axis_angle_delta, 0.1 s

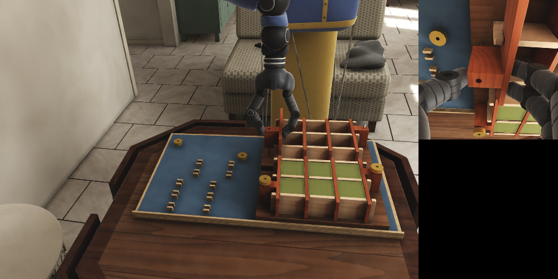R 838 -149 879, 32 -1 -95, 4 100 1, 44, tips 0 -33 176, 15 33 178, -15 33 178. Camera 1769 -151 1493, -81 -16 -57, -14 99 -8

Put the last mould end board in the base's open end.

position: 0.0 0.0 -1.1; rotation: 0.93 -0.37 0.06 0.1; gripper: 2.9; thumb: 0.0 2.5 -0.8; index: 0.0 -1.8 -0.5; middle: 0.0 -1.8 -0.5
